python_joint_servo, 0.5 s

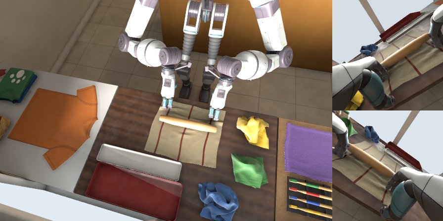R joints 47 29 -41 131 10 -100 49, 566 -69 814, -3 -1 -100, 100 1 -3, 58, tips 21 19 153, 30 97 154, 6 97 154. L joints 37 34 -26 133 15 -93 40, 570 170 813, -2 1 -100, -100 -1 2, 57, tips 21 -20 153, 30 -97 155, 6 -97 155. Torso joints 435. Base. Camera 1101 118 1812, -42 -17 -89, -26 96 -7
right.servo_j([0.817, 0.502, -0.713, 2.286, 0.174, -1.737, 0.847])
right.gripper.move(0.058)
right.move_thumb(0.021, 0.019, 0.153)
right.move_index(0.030, 0.097, 0.154)
right.move_middle(0.006, 0.097, 0.154)
left.servo_j([0.649, 0.595, -0.447, 2.320, 0.255, -1.632, 0.700])
left.gripper.move(0.057)
left.move_thumb(0.021, -0.020, 0.153)
left.move_index(0.030, -0.097, 0.155)
left.move_middle(0.006, -0.097, 0.155)
torso.move(0.435)
base.move(0.000, 0.000, 0.000)

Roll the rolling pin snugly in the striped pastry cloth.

right.servo_j([0.821, 0.496, -0.708, 2.290, 0.193, -1.765, 0.845])
right.gripper.move(0.060)
right.move_thumb(0.021, 0.017, 0.153)
right.move_index(0.030, 0.098, 0.154)
right.move_middle(0.006, 0.098, 0.154)
left.servo_j([0.655, 0.592, -0.443, 2.321, 0.278, -1.654, 0.699])
left.gripper.move(0.060)
left.move_thumb(0.021, -0.018, 0.153)
left.move_index(0.030, -0.098, 0.155)
left.move_middle(0.006, -0.098, 0.155)
